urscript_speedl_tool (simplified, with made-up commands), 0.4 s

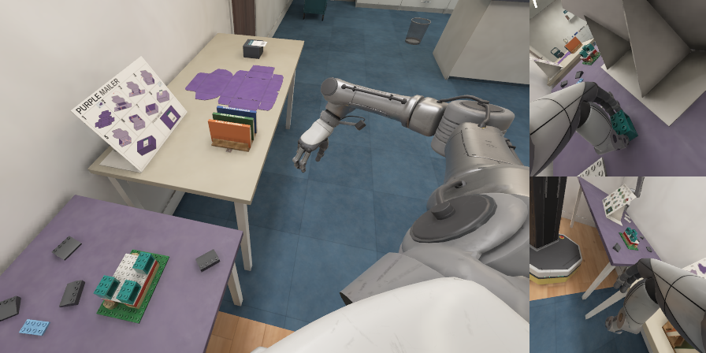R 158 615 600, 0 100 0, -84 0 -54, 57, tips 13 14 134, 25 87 136, 7 88 135, -11 43 71. L -713 740 -278, 0 100 0, -60 0 -80, 41, tips 14 -23 134, 26 -80 135, 7 -81 135, -11 -44 65. Base. Camera 779, 0 75 66, 100 0 0

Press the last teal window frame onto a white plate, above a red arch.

right: speedl(in_tool([0.000, 0.000, 0.000, 0.00, 0.00, 0.00]), a=5)
right: rq_move(115)
right: set_thumb([0.000, 0.000, 0.000])
right: set_index([0.000, 0.000, 0.000])
right: set_middle([0.000, 0.000, 0.000])
right: set_ring([0.000, 0.000, 0.000])
left: speedl(in_tool([-0.020, -0.037, -0.064, 0.00, 0.00, -0.04]), a=5)
left: rq_move(190)
left: set_thumb([0.000, 0.000, 0.000])
left: set_index([0.000, 0.000, 0.000])
left: set_middle([0.000, 0.000, 0.000])
left: set_ring([0.000, -0.002, -0.007])
set_base([0.000, 0.000, 0.000])
